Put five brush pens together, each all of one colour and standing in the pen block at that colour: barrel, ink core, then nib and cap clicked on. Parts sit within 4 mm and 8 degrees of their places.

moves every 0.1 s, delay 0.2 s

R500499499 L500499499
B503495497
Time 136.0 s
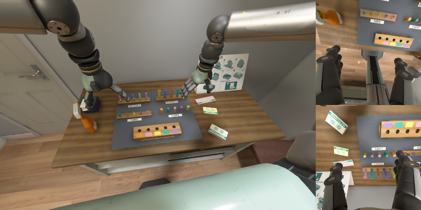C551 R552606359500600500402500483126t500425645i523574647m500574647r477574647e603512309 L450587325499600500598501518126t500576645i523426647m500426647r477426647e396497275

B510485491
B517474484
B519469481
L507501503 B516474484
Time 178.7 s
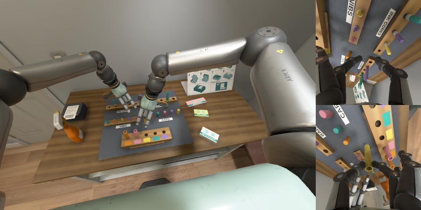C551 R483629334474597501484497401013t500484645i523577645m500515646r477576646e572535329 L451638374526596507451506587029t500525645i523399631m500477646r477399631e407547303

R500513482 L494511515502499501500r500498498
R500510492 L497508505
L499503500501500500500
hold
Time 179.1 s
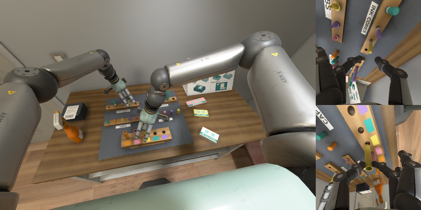C551 R483633324474597501484497401013t500484645i523577645m500515646r477577645e571538329 L447642384525596508451506587029t500525645i523399631m500477646r477399631e416550306

L500499498
hold
hold
R500500499
hold
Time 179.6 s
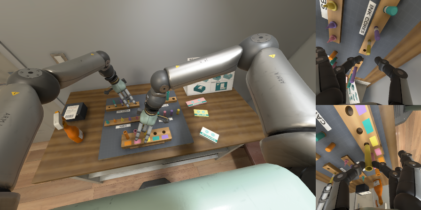C551 R483634323474597501485497401013t500484645i523577645m500515646r477577645e571539330 L447643385525596509451505587029t500525645i523399631m500477646r477399631e417551306

R499500499 L500500496
hold
hold
hold
R502500499 L500503498t500499500i500498498m500501500r500498498
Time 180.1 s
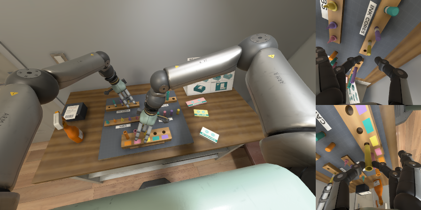C551 R483635323474597501485497401013t500484645i523577645m500515646r477577645e570539330 L447644384525596509451505587029t500525645i523399631m500477646r477399631e416551306

R504501499 L499508497t500496500m500505500
R503502499 L499511497
R501503499 L499510497t500496500m500505500r500498498
R500506499 L500506497t500496500m500505500
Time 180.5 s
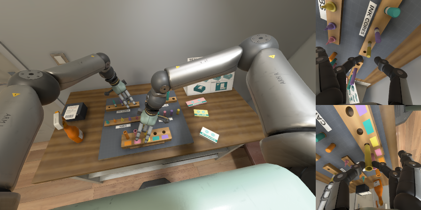C551 R484635323474597501485496401013t500484645i523577645m500515646r477577645e571539330 L446647384525596509451505587024t500522645i523400631m500481646r477399631e416553306

R500508499500501500500 L500503498t500496500m500505500
R500506498500508500500 Lt500496500m500505500
R500503498500515501500 Lt500496500m500505500
R500502497500518501500 Lt500496500m500505500
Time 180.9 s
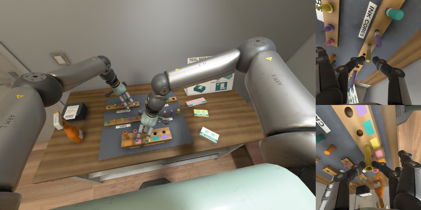C551 R484638323474597501482496402013t500484645i523577645m500515646r477577645e571541330 L446649384525596509451505587015t500519645i523400632m500486647r477400632e417554306

R500501498500517500500 Lt500496500m500505500
R500500498500511500500e496499501 Lt500499500m500502499
Lt500496498i500499499m500507496r500499499
Lt500492497i500502502m500513494r500502501
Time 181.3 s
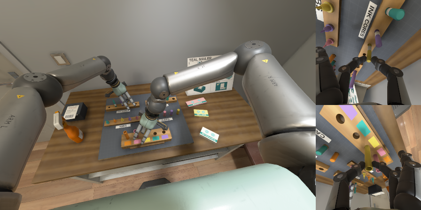C551 R483640323475596507458496409013t500484645i523577645m500515646r477577645e570543330 L446649384525596509451505587009t500516645i523400632m500489647r477400632e417555306

Lt500490496i500505504m500516493r500505504
Li500507505m500515493r500506505
Lt500490496i500507505r500505503
Li500507505r500503502
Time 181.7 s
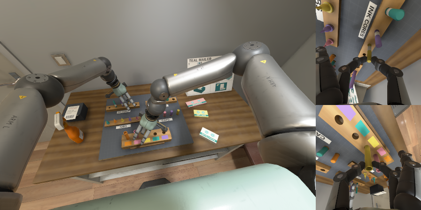C551 R484641323475596508458496409013t500484645i523577645m500515646r477577645e569544330 L446650384525596509451505587006t500515645i523405636m500491646r477407637e417555306

R501498499 L500498498i500507504r500502502
Li500506504r500505503
Lr500503502
Li500504502r500501500
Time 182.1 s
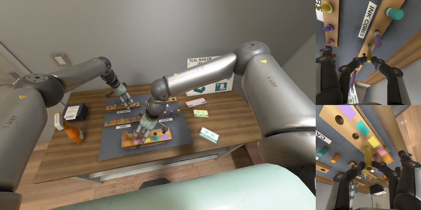C551 R484640323475596508458496409013t500484645i523577645m500515646r477577645e570544330 L446650384525596509451505587006t500515644i523413641m500491646r477411640e417555306

Li500502501m500514494
R500503499t500505498m500493497
R500510499t500501500m500499500 Li500502501
R500514499t500499500m500501500
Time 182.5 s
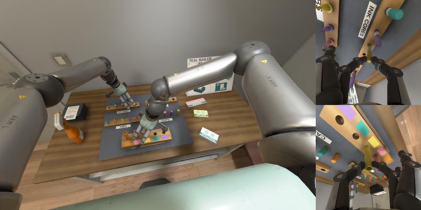C551 R484641323475596508458496409013t500484645i523577645m500515646r477577645e570544330 L446650384525596509451505587006t500515644i523416643m500491646r477416643e417555306

R500512499t500499500
R501508499t500499500m500500499
Rt500499500m500500499
Rt500494500i500502499m500505500r500502499 L500494497
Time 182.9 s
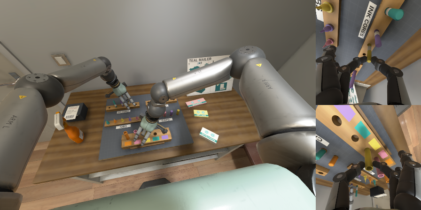C551 R484646323475596507458496409017t500483645i523577645m500517646r477577645e569547330 L446650384525596509451505587006t500515644i523418644m500491646r477417643e417555306

R500499499t500491500i500513493m500508501r500513493 L500487497
R500495499i500517491r500517491 L500477497
R500488499t500494500i500516490r500517490 L501467496
R502480502i500512491r500512491 L504462492
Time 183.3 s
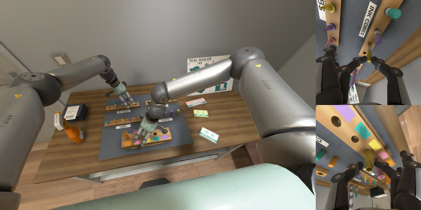C551 R484646323475596507458496409030t500476645i523588640m500523647r477588640e569548330 L446645384525596509451505587006t500515644i523418644m500491646r477417643e415552306

R505476508500498500500i500508493 L508464485
R510479520500497500500i500509492m500501500r500504497 L513471476
R516487533500496499500i500508493e519490496 L519479468499500500500
R521494543500495500500e519494495 L523485461
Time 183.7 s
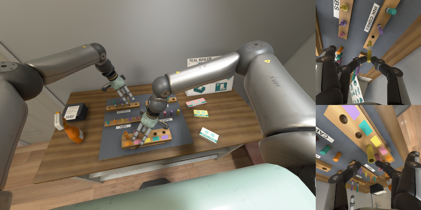C551 R485638326474596507460496409034t500473645i523597634m500525647r477596635e572543330 L449632380525596509451504587006t500515644i523418644m500491646r477417643e410545304

R523498548500495500500r500504496e518496495 L526488457
R524499548501495500500r500504496 L526490455
R523498548501495500500 L527490453
R523499547501495500500r500502498 L527490453e492495494
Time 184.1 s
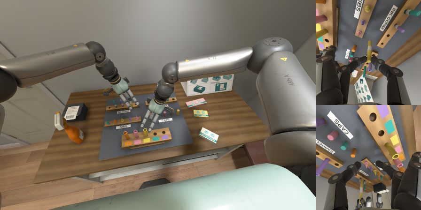C551 R495636348474596505467496406035t500473645i523601630m500525647r477598633e582540327 L460625361525596509450504587006t500515644i523418644m500491646r477417643e397541297

R523499548501496500500 L527491453499500500500
R524499549500496500500r500505496 L527490453
R524500548500495499500 L528490454
R523500547501495499500e481498505 L525492457
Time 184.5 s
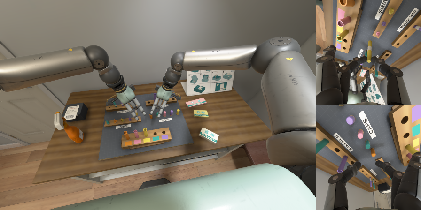C551 R505635369474596503474496404035t500473645i523601630m500526647r477597634e583540327 L471621341524597509450504587006t500515644i523418644m500491646r477417643e393539294

R522499547501495500500 L523493460
R521500546501495500500r500502498 L518496468
R520506541501496500500 L512500478
R515509531501497500500 L506503488
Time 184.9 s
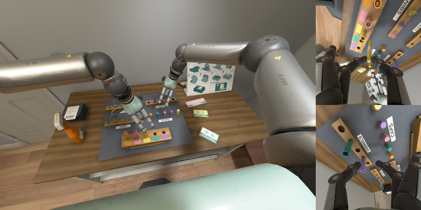C551 R515636390474596501482496402035t500473645i523601630m500526647r477601630e574540329 L481618325525596509450504587006t500515644i523418644m500491646r477417643e395539295

R509511517r500502498 L502502495
R504509506r500503497 L501500497
hold
hold
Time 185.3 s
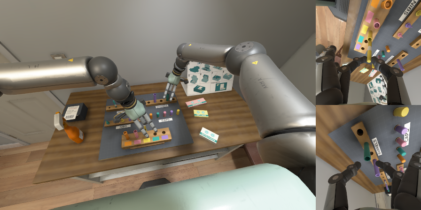C551 R519640399474596500485496401035t500473645i523601630m500526647r477600631e567545330 L483619322525596509450505587006t500515644i523418644m500491646r477417643e396539295

hold
R500499499
hold
hold
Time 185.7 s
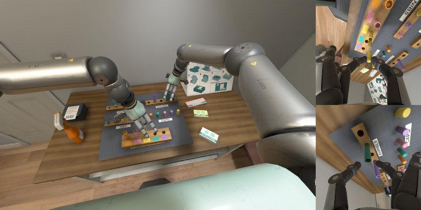C551 R519640399474596501484497401035t500473645i523601630m500526647r477601631e567545331 L483619322525596509450505587006t500515644i523418644m500491646r477417643e395539296

hold
hold
R500499497 L499499499
hold
hold
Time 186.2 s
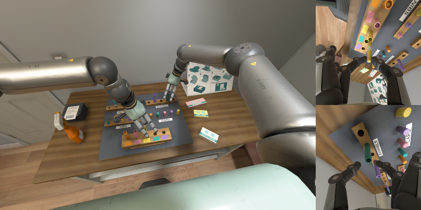C551 R519640399474596501484497401035t500473645i523601630m500526647r477601631e567545331 L483619322525596509450505587006t500515644i523418644m500491646r477417643e395539296

L500500499
hold
R500500498t500502500i500501499m500498500r500502498
R501504498t500505500m500495500 L500500497501500500500
R501509498t500505500m500495500 L499502496
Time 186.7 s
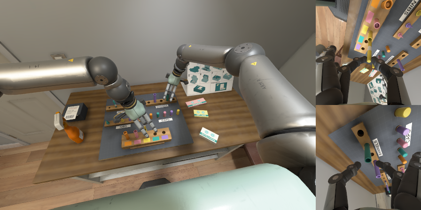C551 R519640399474596501484497401035t500473645i523601630m500526647r477601631e567545331 L483619322525596509450505587006t500515644i523418644m500491646r477417643e395540296

R501511498t500505500m500495500 L499505496501500500500
R501511498t500505500m500494500 L499509498
R500508498t500505500m500495500 L500515499
R500504498t500505500m500494500 L500520499
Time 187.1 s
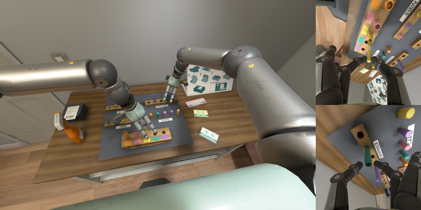C551 R520645399474596501484497401023t500478645i523601631m500519647r477600632e566548331 L483622321525596510450504587006t500515644i523418644m500491646r477417643e395541296

Rt500505500m500494500 L500529499e502515502
Rt500505500m500497500 L500532499
Rt500504498m500494497r500502498 L500522498
Rt500507497i500499501m500488495r500499500
